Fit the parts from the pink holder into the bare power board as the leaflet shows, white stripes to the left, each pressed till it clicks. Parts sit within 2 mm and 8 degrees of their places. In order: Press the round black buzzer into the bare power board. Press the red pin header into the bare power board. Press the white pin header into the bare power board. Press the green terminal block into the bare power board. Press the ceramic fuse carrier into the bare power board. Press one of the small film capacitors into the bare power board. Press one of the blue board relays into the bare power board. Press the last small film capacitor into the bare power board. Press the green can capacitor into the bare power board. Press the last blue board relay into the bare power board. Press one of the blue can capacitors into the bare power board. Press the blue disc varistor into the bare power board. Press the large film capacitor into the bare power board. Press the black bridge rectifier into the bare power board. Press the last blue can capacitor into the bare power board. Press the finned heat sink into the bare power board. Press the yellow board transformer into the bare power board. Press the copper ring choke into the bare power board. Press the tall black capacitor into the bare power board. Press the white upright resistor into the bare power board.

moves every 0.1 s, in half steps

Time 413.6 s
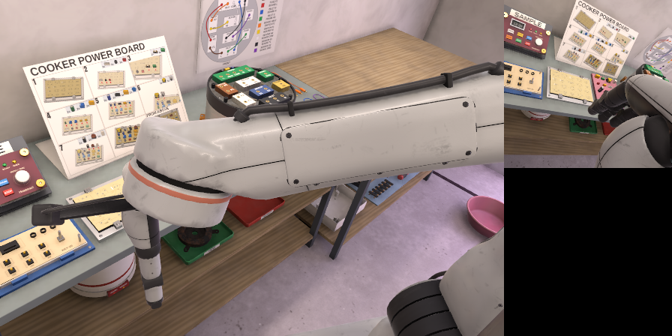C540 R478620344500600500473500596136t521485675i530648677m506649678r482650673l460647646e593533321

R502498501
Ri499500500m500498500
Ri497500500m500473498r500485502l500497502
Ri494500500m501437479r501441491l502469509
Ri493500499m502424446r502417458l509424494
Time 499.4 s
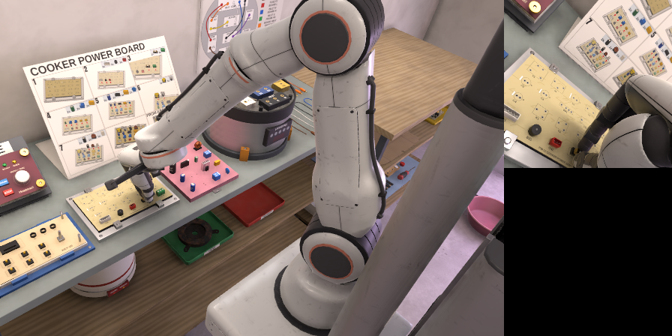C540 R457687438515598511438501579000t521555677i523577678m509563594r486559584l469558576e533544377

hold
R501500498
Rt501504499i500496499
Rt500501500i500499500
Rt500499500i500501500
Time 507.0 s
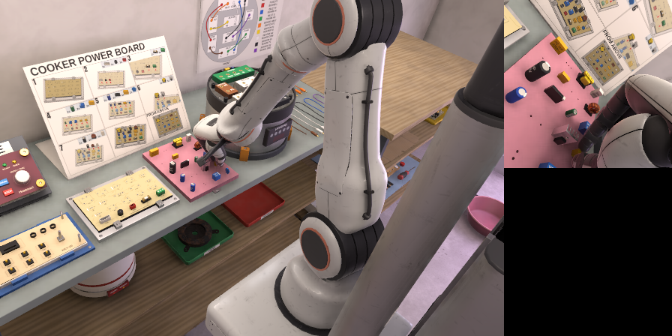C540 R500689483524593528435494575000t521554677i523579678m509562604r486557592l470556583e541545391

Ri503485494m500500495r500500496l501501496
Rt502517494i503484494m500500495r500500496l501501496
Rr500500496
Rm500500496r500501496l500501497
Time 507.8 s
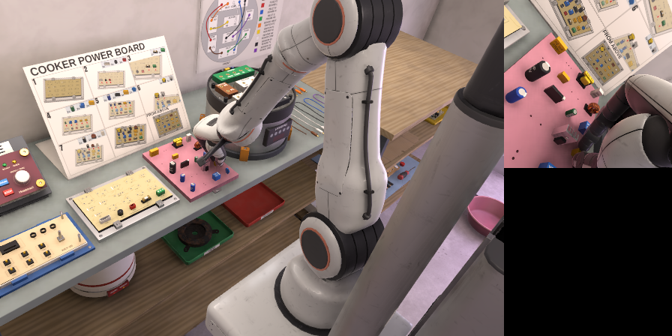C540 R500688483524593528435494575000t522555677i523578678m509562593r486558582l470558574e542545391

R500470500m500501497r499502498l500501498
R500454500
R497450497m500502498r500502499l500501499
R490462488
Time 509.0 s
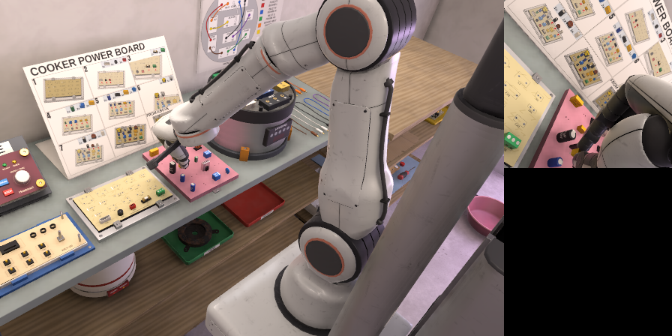C540 R474677461523593528435493576000t522555677i523578678m509564589r486560580l469560572e540542377

R423500437497500503500
R425498438
R435502446499500502500
R445506454499500502500
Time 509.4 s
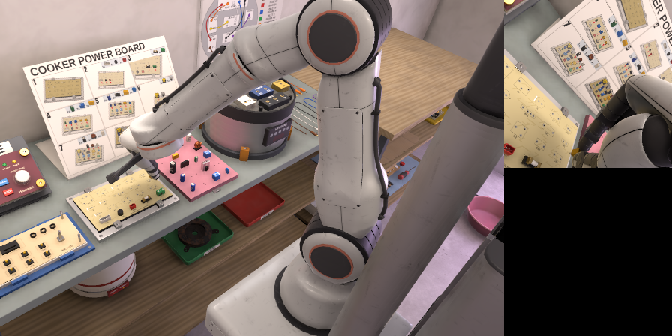C540 R457677447523593528436492576000t522555677i523578678m509564589r486560580l469560572e534544376

R464518470
R480528484
R493532495
R498524499
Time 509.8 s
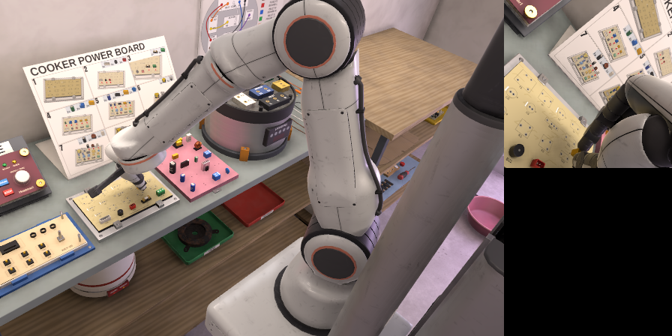C540 R452683443523593528436493577000t522555677i523578678m509564589r486560580l469560572e527546377

R502514501t503517494r500501499
hold
R502498501499500502500
R502496501
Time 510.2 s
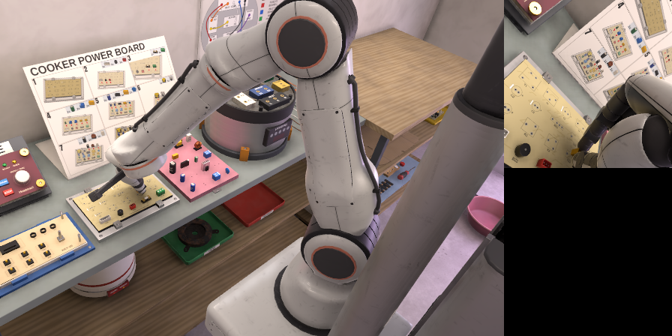C540 R452685443522594527436493576000t522555676i523578678m509564589r486561579l469560572e525547378

hold
R503500499
hold
R502502501
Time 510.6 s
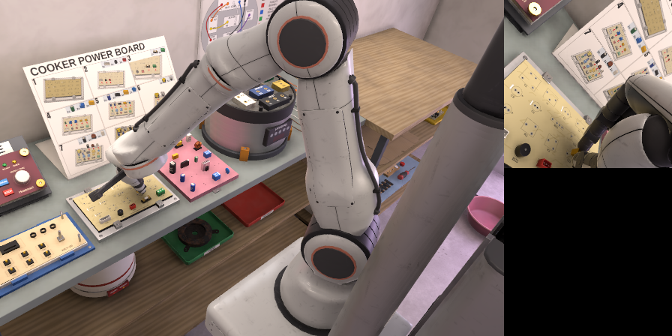C540 R452685443522594527436493577000t522555676i523578678m509564589r486561579l469560572e525547378

R502502501
R502504501
R503504499
R503504499
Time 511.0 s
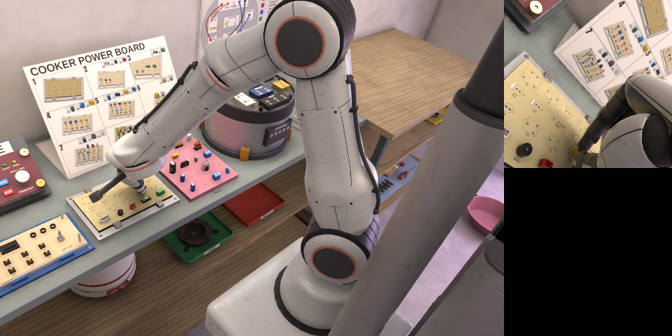C540 R452686443522594527436493577000t522555676i523578678m509564589r486561579l469560572e525547378

R502502501
R502502501
hold
hold
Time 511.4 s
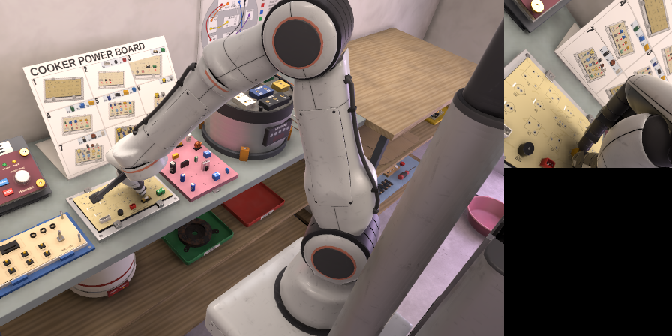C540 R452687443522594527436493577000t522555676i523578678m509564589r486561579l469560572e524547378

hold
R502502501
R502506501
R503508499
R503510499
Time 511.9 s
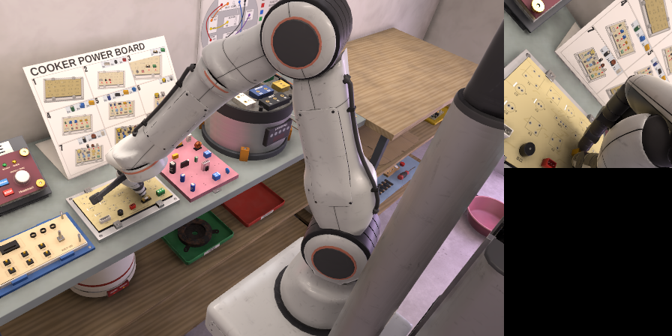C540 R452687443522594527436493577000t522555676i523578678m509564589r486561579l469560572e524547378

R502514501
R504516501
R504516501
R504514501t502517495
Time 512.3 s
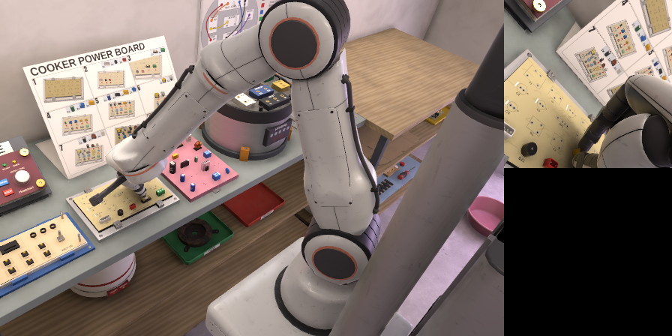C540 R452688443521594527436492577000t521555676i523578678m509564589r486561579l469560572e523548379

R504506501
R504500501
R504500501
R504500501
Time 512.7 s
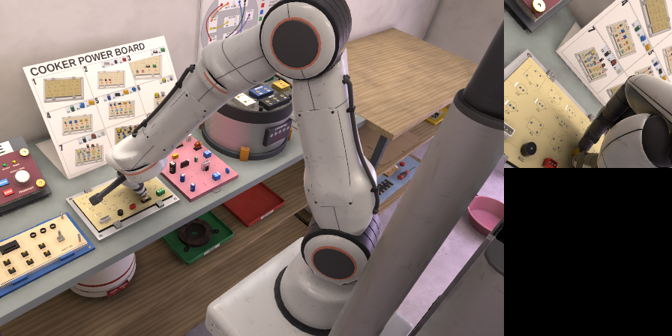C540 R452687443522594527436493577000t521555677i523578678m509564589r486561579l469560572e524547378

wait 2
R504498501t501513496i502487496
R504496501t501510497i501490497
R503496503t500508497i501492497
R501494503t500505498i501494498
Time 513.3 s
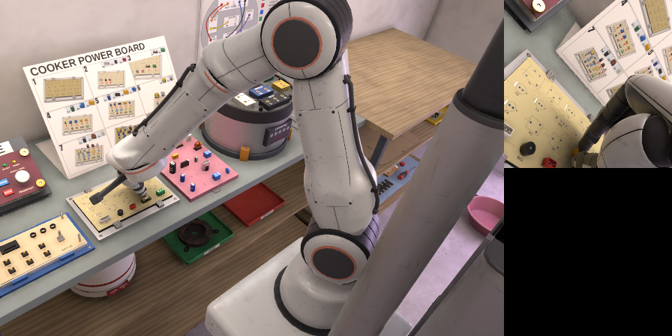C540 R452687443522594527436493576000t521554677i523579678m509564589r486561579l469560572e524547378

R502492501t500502499i500498499
R502488501t500499500i500502500
R502484501i500503500
R504478501i500503501m500500501r500500501l500500501
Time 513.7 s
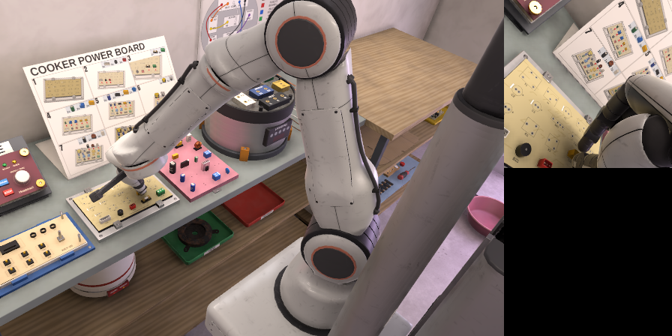C540 R452685443522594527436493576000t521554676i524579678m509564589r486561579l469560572e525547378

R515468506t500494500i499507500m500500503r500499502l500499502
R527466512t500492500i498507500m500498510r500497509l501497507
R547476522m500498512r500498505l502495507
R567490532501500498500m500500506r500496506l501498507
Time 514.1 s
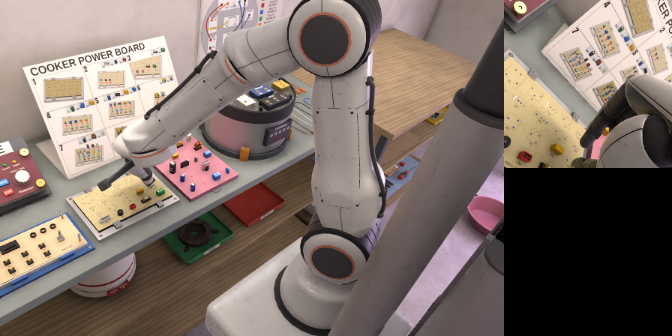C540 R457679446522594527436493576007t521547677i522587678m509562599r486558586l469556578e533544376

R583498540m500500503r500497505
R591500543501500498500m500500503l500501504
R596500547m500499505r500500503
R594498546501500498500m500500503r500501502
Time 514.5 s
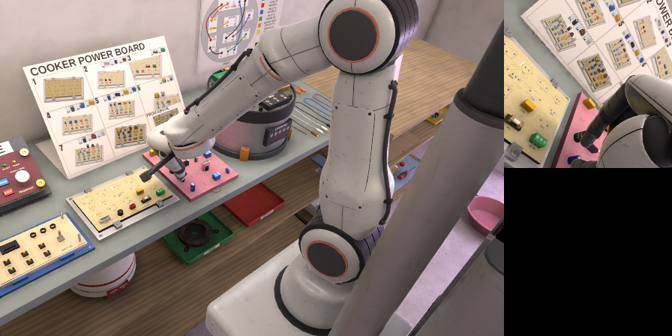C540 R476679455522594527435493576008t521546677i522587678m509562603r486555591l469556583e543542375

R594498546501500496500m500500502l501499501
R591500543r500501502
R576500537
R562504529
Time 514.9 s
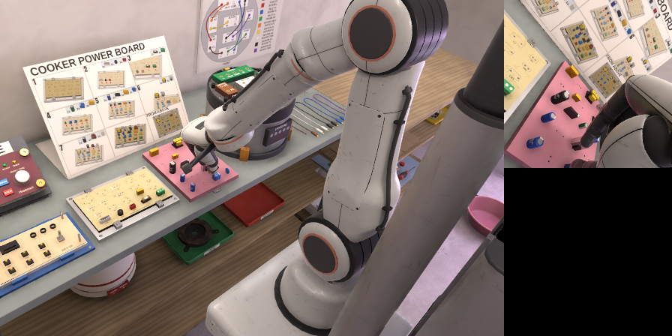C540 R495679465523593527435494576008t521546677i522587678m509562605r486557594l470555584e549541374

R538514518
R518524509
R505524504
R502518501503500499500
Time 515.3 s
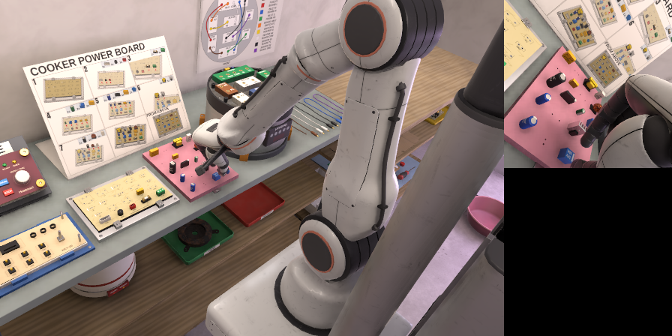C540 R500683468524593528435494576008t521546677i522587678m509562605r486557594l470555584e548541377

R501510498
hold
hold
hold
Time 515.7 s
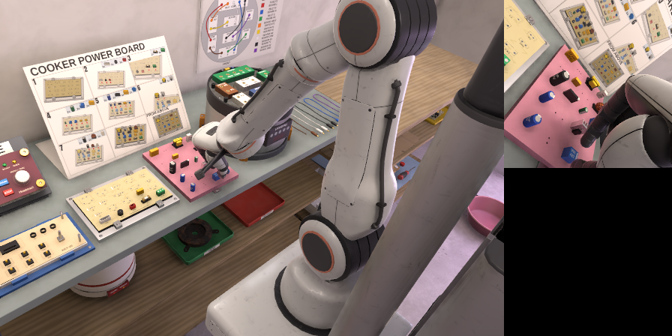C540 R501684467524593528435494576008t521546677i522587678m509562605r486557594l470555584e547541378

R500502500
R500506500498498499500
R500514500
R500516500
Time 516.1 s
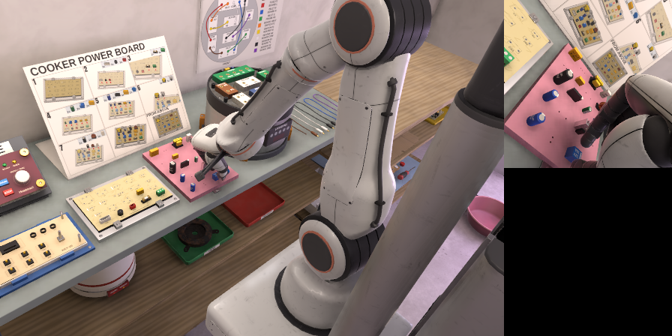C540 R500687467524593528434495575008t521546677i522587678m509562605r486557594l470555584e546542380

R501514498
R501508498
R501504498
hold
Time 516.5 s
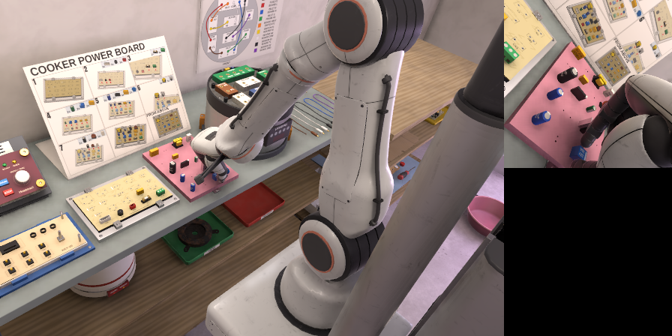C540 R500688467524593528434495575008t521546677i522587678m509562605r486557594l470555584e544542382

hold
Rt500503500i501497500
Rt500505500i501494500
hold
Rt500504500i500494500
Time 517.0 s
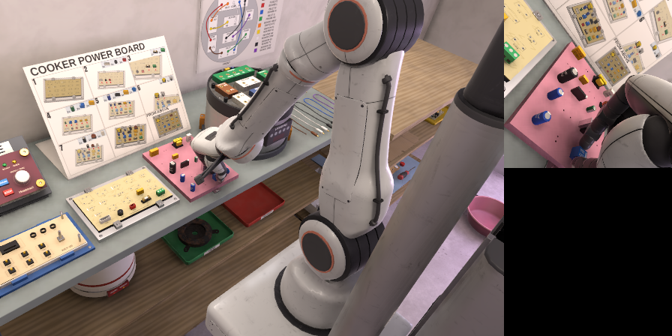C540 R500688467524593528434495575002t521549677i523583679m509562605r486557594l470555584e544542382

Rt500503499i500496499
Rt501509497i502490496m500500497r500501497l500501497
R502500501t502515495i503485494m500499495r500500496l501500496
Rt501516495i502485495r500500496l501501496
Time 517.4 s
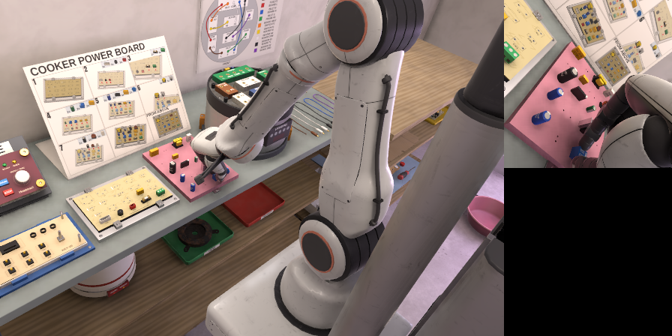C540 R500688467524593528434495575000t522550676i523581678m509561602r486557591l470556581e544542382

Rt501516495i502485495m500500495r500500496l501501496
Rm500500495r499500496
Rr499500496l500501497
Rm500500496r500501496l500501497
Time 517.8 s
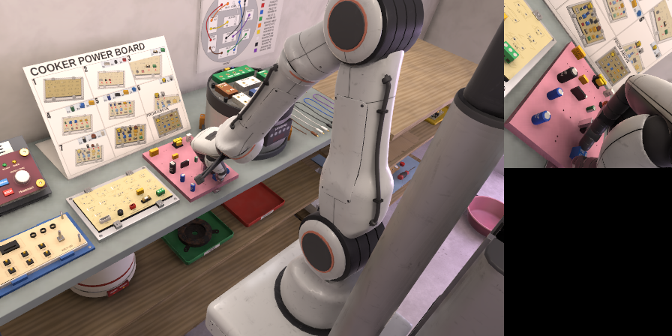C540 R500688467524593528434495575000t521550676i523581678m509562596r486557586l470557577e544542382

Rm500500496r500501496l500501497
R500498500
R500488500m500500496r500501497l500501497
R500476500
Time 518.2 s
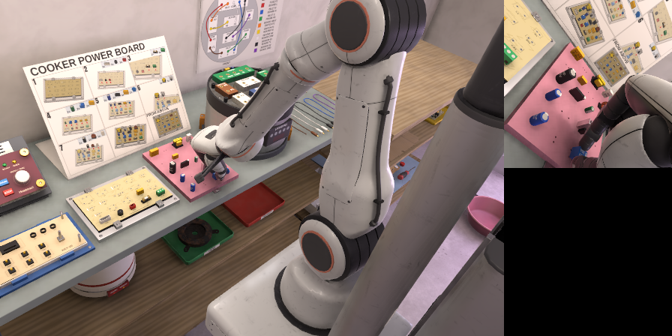C540 R500687467524593528434495575000t521550676i523581678m510562592r486558581l469559573e545542381

R503460499m500501497r499502498l500501498
R502452501502502501500
R497456501502508501500m500502499r499502499
R491474496498514499500
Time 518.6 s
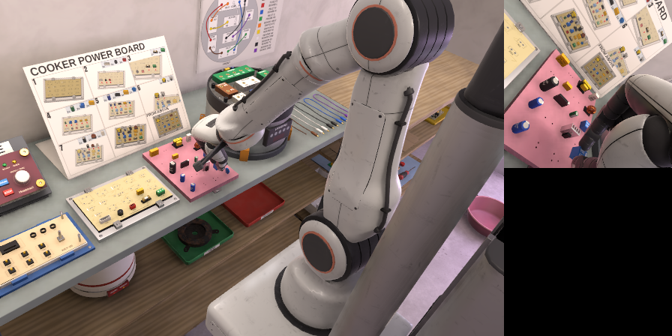C540 R500678467524593528437493578001t521550676i523581678m510564589r485560580l469559572e550541373

R483490494499528497500
R476498489499542497500
R467500486499554497500
R461500483499560497500
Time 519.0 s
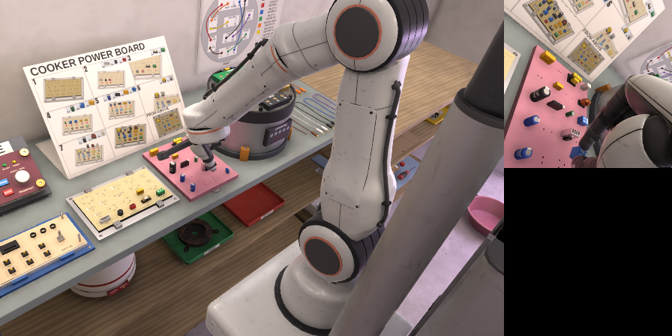C540 R494677464533593517466494594001t521550676i523581678m510564589r485560580l469559572e544542376

R459502483499564497500
R459500483499566497500
R461500483496566499500
R461500483496566499500
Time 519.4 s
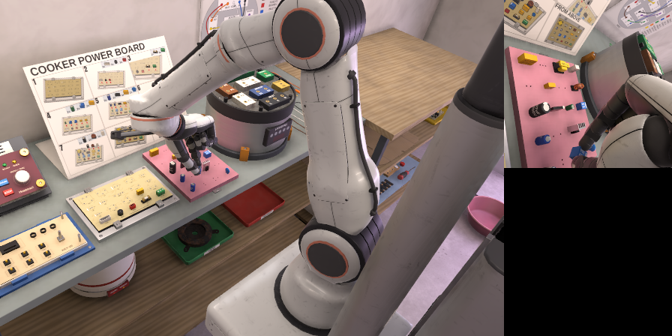C540 R485677459537593498515496599001t521550676i523581678m510564589r485560580l469559572e528547384

R463500484499564497500
R461500483499566497500
R463500484498566499500
R465500485498566499500
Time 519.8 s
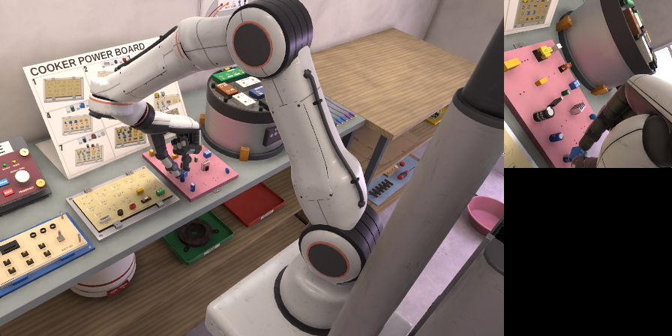C540 R476677454531593480561496579001t521550676i523581678m510564589r485560580l469559572e514556392

R468500484498566499500
R468500484497566501500
R470500484497568501500
R470500484497566501500
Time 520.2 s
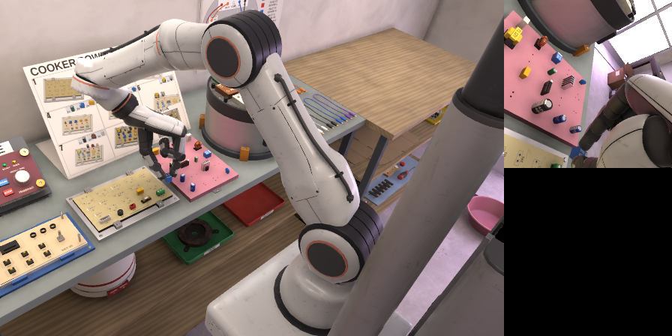C540 R468677449517593467591498541001t521550676i523581678m510564589r485560580l469559572e505566400

R470500482497568501500
R470500482498568499500
R472500483498566499500
R471500481499568502500
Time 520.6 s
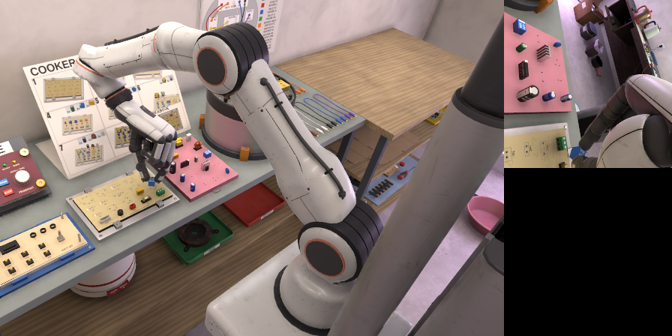C540 R460677445499593462600498493001t521550676i523581678m510564589r485560580l469559572e501574408

R471500481499566502500
R472500479499568502500
R474498479499566502500
R474498479499564502500
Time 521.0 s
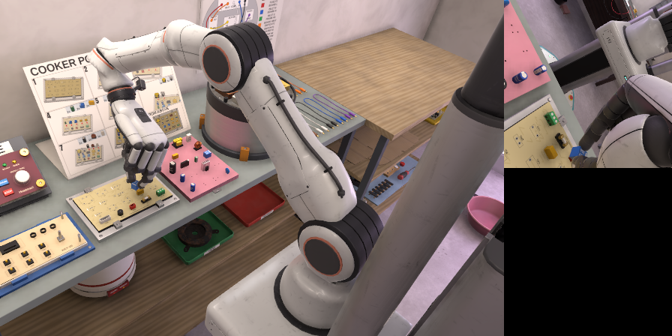C540 R451677440480592467584499446001t521550676i523581678m510564589r485560580l469559572e504575411

R477500481499556502500
R484506485499546502500
R492516493501532503500
R499528497501518503500
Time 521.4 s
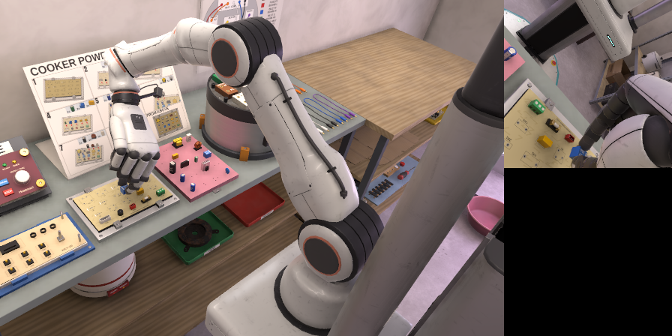C540 R446680437471592475565500424001t521550676i523581678m510564589r485560580l469559572e507572412

R503528499
R504522501
R504510501
R506502502500500500500
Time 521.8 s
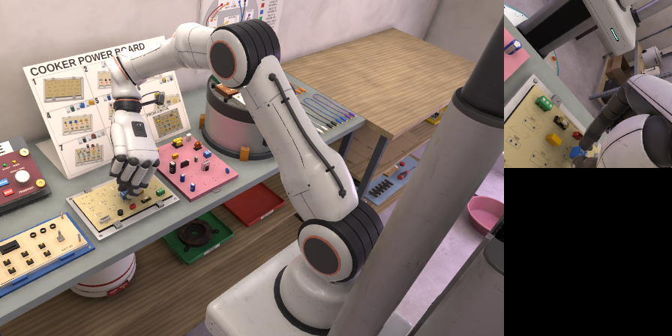C540 R446684437470592475564500423001t521550676i523581678m510564589r485560580l469559572e506573413

hold
hold
R503502499
R503506497
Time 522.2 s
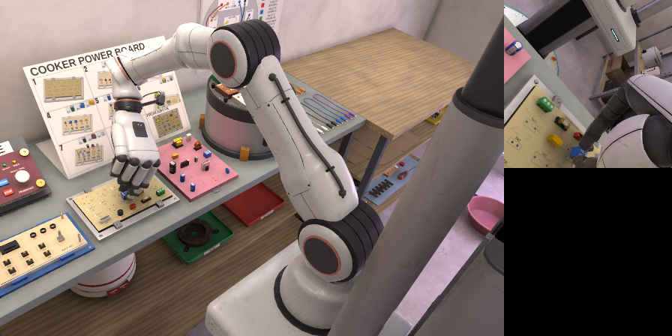C540 R447685437470592475564500423001t521550676i523581678m510564589r485560580l469559572e506573413

R503506497500498500500
R503504499
R502502501
R502504501
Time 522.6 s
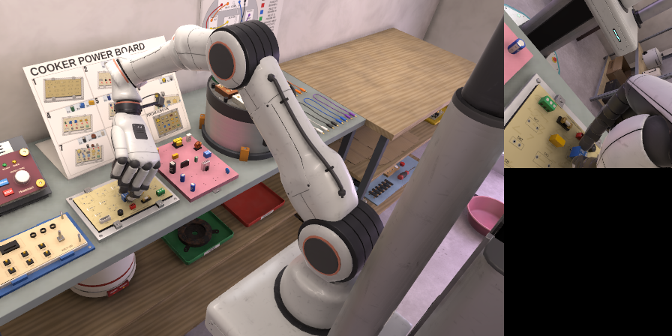C540 R447686437471592475564500424001t521550676i523581678m510564589r485560580l469559572e506574413

hold
R503504499
hold
hold
